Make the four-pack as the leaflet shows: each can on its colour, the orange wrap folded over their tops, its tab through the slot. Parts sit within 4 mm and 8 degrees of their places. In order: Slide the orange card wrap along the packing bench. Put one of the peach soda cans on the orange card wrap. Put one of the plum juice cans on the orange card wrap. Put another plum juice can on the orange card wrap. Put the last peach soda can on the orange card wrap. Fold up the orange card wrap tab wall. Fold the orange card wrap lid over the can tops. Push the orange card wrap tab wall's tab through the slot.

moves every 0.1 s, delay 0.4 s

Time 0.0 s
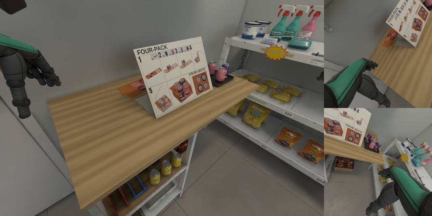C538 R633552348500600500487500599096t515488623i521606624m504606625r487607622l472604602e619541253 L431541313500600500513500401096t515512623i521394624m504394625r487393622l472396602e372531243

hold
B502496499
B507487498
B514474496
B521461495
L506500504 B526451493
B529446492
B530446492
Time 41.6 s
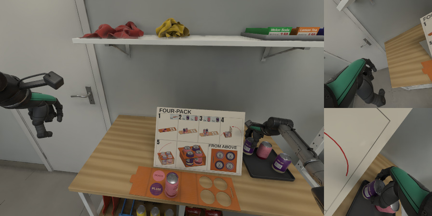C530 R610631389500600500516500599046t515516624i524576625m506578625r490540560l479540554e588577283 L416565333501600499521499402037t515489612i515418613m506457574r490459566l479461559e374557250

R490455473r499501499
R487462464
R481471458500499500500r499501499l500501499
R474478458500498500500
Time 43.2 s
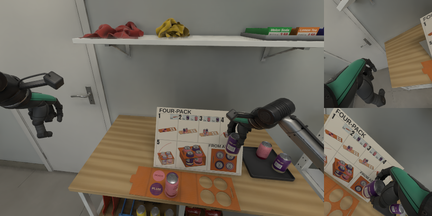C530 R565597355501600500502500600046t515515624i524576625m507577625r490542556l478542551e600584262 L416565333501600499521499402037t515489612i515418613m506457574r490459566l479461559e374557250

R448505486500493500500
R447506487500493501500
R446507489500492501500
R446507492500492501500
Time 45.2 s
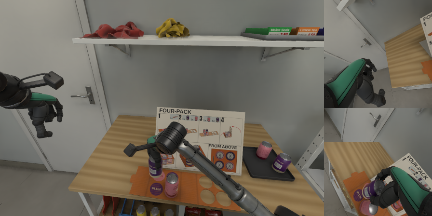C530 R487608338500600500465500594046t516515624i524576625m507577625r490543556l478542551e563596278 L416565333501600499521499402037t515489612i515418613m506457574r490459566l479461559e374557250

R501499499
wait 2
R500499500
hold
R500501500
R500509499
R500519499
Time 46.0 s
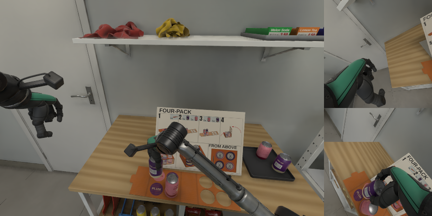C530 R487608338500600500465500594046t516515624i524576625m507577625r490543556l478542551e564597278 L416565333501600499521499402037t515489612i515418613m506457574r490459566l479461559e374557250

R500530499
R500537500
R500539499
R500537499
R500529500
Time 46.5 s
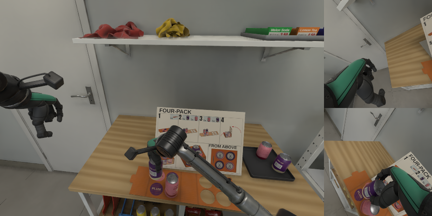C530 R487612338500600500465500594046t516515624i524576625m507577625r490543556l478542551e564597277 L416565333501600499521499402037t515489612i515418613m506457574r490459566l479461559e374557250

R500520500e503502497
R500510499
hold
hold
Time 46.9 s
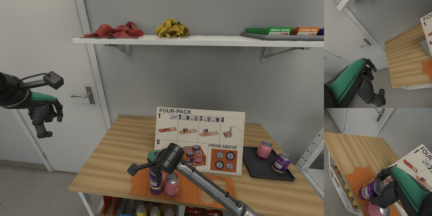C530 R487628338500600500465500594046t516515624i524576625m507577625r490543556l478542551e566601271 L416565333501600499521499402037t515489612i515418613m506457574r490459566l479461559e374557250

hold
hold
hold
hold
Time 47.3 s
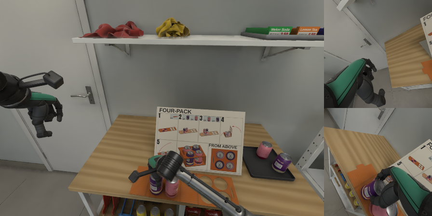C530 R487633338500600500465500594046t516515624i524576625m507577625r490543556l478542551e567601270 L416565333501600499521499402037t515489612i515418613m506457574r490459566l479461559e374557250

R500501501
R500504501t501516497i499492499m500492498
R500505501t500505500i500497500m500497500
R500504500t500499500i500501500m500501500
Rt500499500
Rt500499500i500502500m500502500
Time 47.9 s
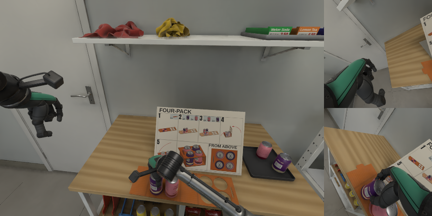C530 R487634338500600500465500594046t516515624i524576625m507577625r490543556l478542551e567601270 L416565333501600499521499402037t515489612i515418613m506457574r490459566l479461559e374557250

Rt500498500i500502500m500502500
Rt500495500i500507500m500506500r500499501l500499501
Rt500494500i500508500m500507500r500499502
Rt500496500m500505500r500498506l501498505
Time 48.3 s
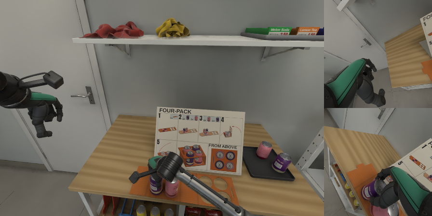C530 R487635338499600500465500594050t516513624i524577625m507579625r490543556l478542551e567601270 L416565333501600499521499402037t515489612i515418613m506457574r490459566l479461559e374557250

Rr500499505l501499504
R500497500l501498504
R500486500r500500502l500500504
R501472500t500498500i500503500m500503500r500500502l500500504
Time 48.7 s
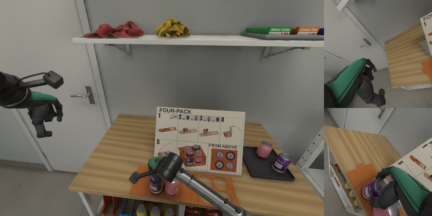C530 R487635338500600500465500594062t515508625i524585625m507585625r490542557l478541552e567601270 L416565333501600499521499402037t515489612i515418613m506457574r490459566l479461559e374557250

R509462501500501500500t500497500r500500502
R521462502500503500500r500500502
R537474504500505500500r500500502
R550488506500507500500r500500502
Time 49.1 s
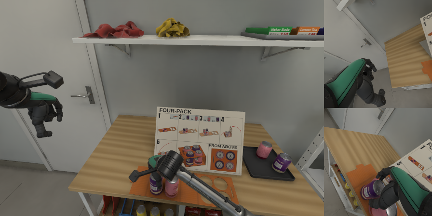C530 R487632338500600500465500594064t515507624i524586625m507586625r490541562l478539558e567601270 L416565333501600499521499402037t515489612i515418613m506457574r490459566l479461559e374557250

R556497507500508499500
R557499507500508499500
R556500507500508500500e535487484
R555500508500508500500e534485484
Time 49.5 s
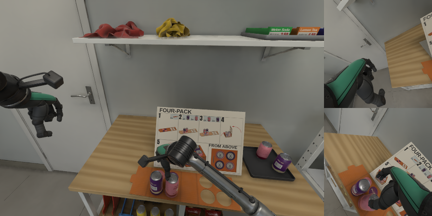C530 R495619339499600501469499595069t515505625i524589625m507589625r490541565l478539560e572598272 L416565333501600499521499402037t515489612i515418613m506457574r490459566l479461559e374557250

R556500509499509500500
R556500509499509500500
R556500509500509499500
R556500509500509499500
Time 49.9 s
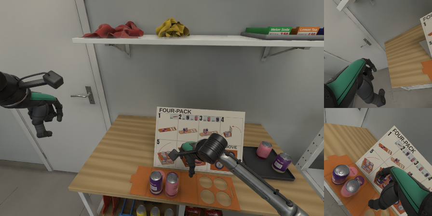C530 R521619343500600501481499598069t515504625i524589625m507589625r490541566l478539560e586595265 L416565333501600499521499402037t515489612i515418613m506457574r490459566l479461559e374557250

R555500508500509500500
R555500508500509500500
R556500509500509499500
R556500509500509499500
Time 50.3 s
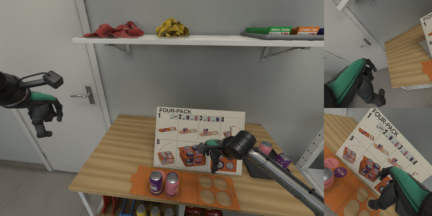C530 R544619346500600500494500600069t515504625i524589625m507589625r490541566l478539560e598588258 L416565333501600499521499402037t515489612i515418613m506457574r490459566l479461559e374557250

R555500509500509500500
R555500509500509500500e511486492
R556500509501508499500
R556500509501508499500
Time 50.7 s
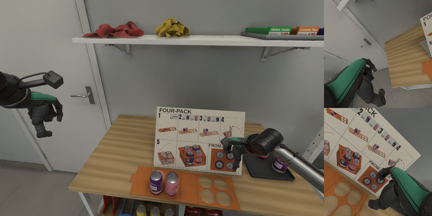C530 R567619350500600500507500600069t515504625i524589625m507589625r490541566l478539560e606582252 L416565333501600499521499402037t515489612i515418613m506457574r490459566l479461559e374557250

R555501509500507500500
R555502510500506500500
R555502511500505500500
R555503510500504499500
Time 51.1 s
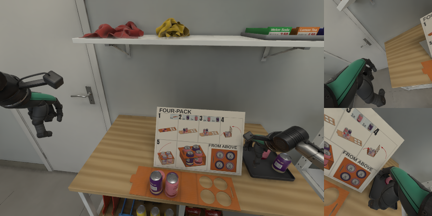C530 R591620354500600500519500598069t515504625i524589625m507589625r490541566l478539560e610576249 L416565333501600499521499402037t515489612i515418613m506457574r490459566l479461559e374557250

R554503510500504499500
R551503509500504499500
R541502508
R528501505501502500500
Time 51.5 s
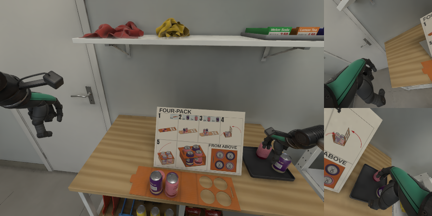C530 R614621359499600500527500596069t515504625i524589625m507589625r490541566l478539560e612574250 L416565333501600499521499402037t515489612i515418613m506457574r490459566l479461559e374557250

R515500503
hold
hold
hold
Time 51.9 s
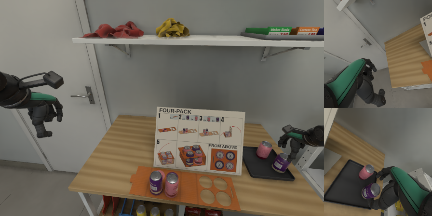C530 R633622362500600500531500595069t515504625i524589625m507589625r490541566l478539560e611572255 L416565333501600499521499402037t515489612i515418613m506457574r490459566l479461559e374557250

hold
R500508500t500502500i500497500m500497500
R501516500t500503500i499498500m500498500
R501522500t500510500i499495500m500495499r500500498l501500498
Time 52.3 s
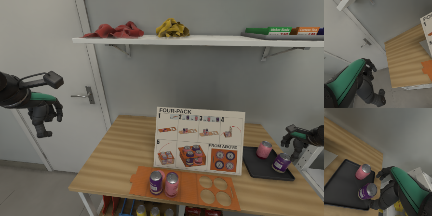C530 R635622363500600501532500595069t515504625i524589625m507589625r490541566l478539560e611572257 L416565333501600499521499402037t515489612i515418613m506457574r490459566l479461559e374557250

R501522500t500504500i500496500m500496500r500499500l501500500
R500521500t500504500i500495500m500495500r500500501
R500517500t499503500i500495500m500495501l500500501
R500509500i500495500m500495500
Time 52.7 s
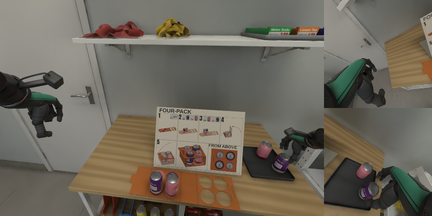C530 R635625363500600500532500595066t515506625i524587625m507587625r490541566l478539560e610573257 L416565333501600499521499402037t515489612i515418613m506457574r490459566l479461559e374557250

Rt500504500i500495500m500495500
R500500499t500504500i500495500m500495500
Rt500500499i500499500m500499500
Rt501508499i500497500m500497499r500500499l500500499
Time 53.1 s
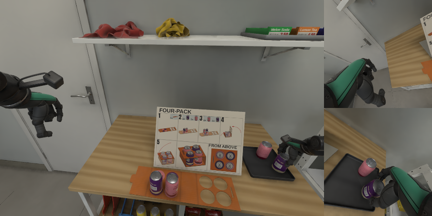C530 R635634363500600500532500595053t515513625i523581625m507581625r490540566l479539560e607576258 L416565333501600499521499402037t515489612i515418613m506457574r490459566l479461559e374557250

R500500500t501516498i499494499m499494498r500500497l500500497
Rt501521497i499491499m499491498l501500497
Rr500500497
Rt501521496i499489498m500489497r500500497l501501498
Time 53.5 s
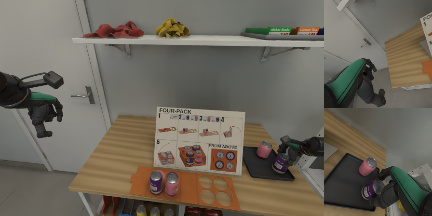C530 R635634363500600501532499595049t515513625i524578626m507578626r490541566l479539560e607577258 L416565333501600499521499402037t515489612i515418613m506457574r490459566l479461559e374557250

Rl500500498
Rr500500497l500500498
Rr500500497l500500498
R500497500
R500486500r500501497l500501498
R500471500
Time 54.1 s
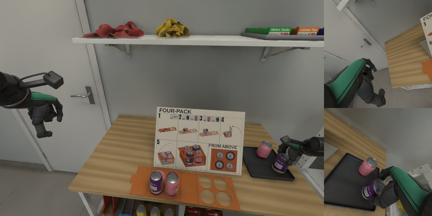C530 R635634363500600501532499595046t515516624i523577625m506577625r490540562l479540556e607577258 L416565333501600499521499402037t515489612i515418613m506457574r490459566l479461559e374557250

R497455500500499500500
R493447499500498500500r500501499l500501499
R481448498500495500500
R468457497499491500500
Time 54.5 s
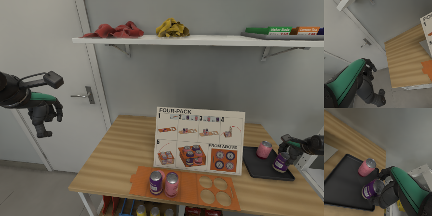C530 R635631363500600501532500595046t515515624i523577625m506577625r490541558l479540553e608576258 L416565333501600499521499402037t515489612i515418613m506457574r490459566l479461559e374557250

R456471496499487500500m500490498r499501499l500501499e507489492
R449484496500485500500e504495493
R444495495500484500500e501501494
R443499495500483501500e499505498
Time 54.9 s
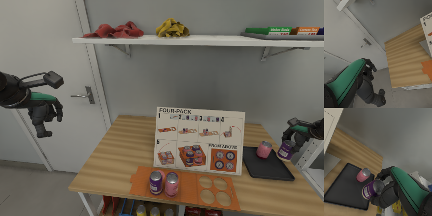C530 R630612362500600500527500596046t515515624i523577625m506577625r490542557l478541552e612570255 L416565333501600499521499402037t515489612i515418613m506457574r490459566l479461559e374557250

R443501495500483501500e498505501
R444501496500484500500
R443500496500484500500
R444500496500484501500
